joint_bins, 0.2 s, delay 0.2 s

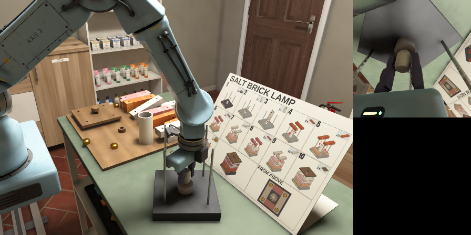R joints 40 46 10 107 -24 33 46, 479 -266 79, -1 0 -100, 96 29 -1, 30. Torso joints 574. Base. Camera 119 -720 544, 51 73 -46, 83 -56 2

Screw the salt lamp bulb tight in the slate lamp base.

124 127 121 128 139 125 147 65 128 128 128 128
